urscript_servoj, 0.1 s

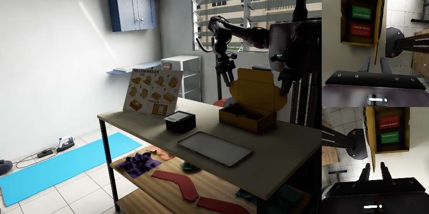R joints 123 47 -118 116 -68 32 62, 407 -146 987, -16 24 -96, 98 15 -13, 30. L joints 126 60 -117 130 -68 26 81, 361 162 987, -8 -27 -96, -98 -14 12, 30. Torso joints 699. Base. Camera 1369 873 1337, -42 -85 -32, -88 47 -9
servoj([2.1461, 0.8267, -2.0635, 2.0172, -1.1823, 0.5593, 1.0745]) # right
rq_move(185) # right
servoj([2.1968, 1.0424, -2.0459, 2.2651, -1.1926, 0.4536, 1.4154]) # left
rq_move(186) # left
set_torso([0.699])
set_base([0.000, 0.000, 0.0000])

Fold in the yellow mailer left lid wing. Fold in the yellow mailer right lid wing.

servoj([2.1207, 0.8203, -2.0889, 2.0359, -1.1350, 0.5163, 1.0952]) # right
servoj([2.1483, 1.0339, -2.0605, 2.2773, -1.1547, 0.3930, 1.4263]) # left
set_base([0.000, 0.000, 0.0003])
